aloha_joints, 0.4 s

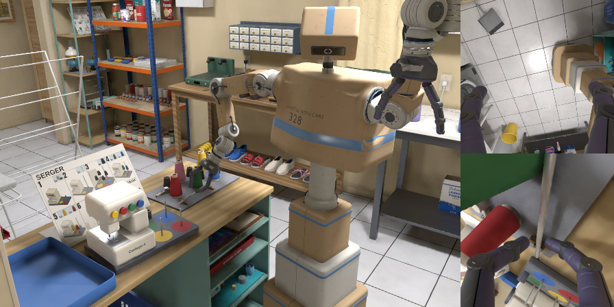R joints -4 82 -77 112 36 -37 -50, 237 -518 61, 58 -22 -78, -30 84 -46, 19, tips 0 -18 146, 0 18 147. L joints 168 13 145 70 56 94 -71, 328 460 614, 0 0 -100, 0 -100 0, 126, tips 0 75 146, 0 -74 147. Torso joints 607. Base. Camera 1229 897 906, -60 -71 -37, -76 65 -2
[2.930, 0.235, 2.530, 1.219, 0.979, 1.645, -1.240, 1.00, 0.000, 0.075, 0.146, 0.000, -0.074, 0.147, -0.076, 1.437, -1.350, 1.951, 0.635, -0.637, -0.867, 0.15, 0.000, -0.018, 0.146, 0.000, 0.018, 0.147, 0.607, 0.000, 0.000, 0.000]

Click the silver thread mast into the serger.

[2.929, 0.235, 2.530, 1.218, 0.979, 1.645, -1.240, 1.00, 0.000, 0.075, 0.146, 0.000, -0.074, 0.147, -0.095, 1.430, -1.360, 1.921, 0.657, -0.586, -0.823, 0.15, 0.000, -0.018, 0.146, 0.000, 0.018, 0.147, 0.607, 0.000, 0.000, 0.000]
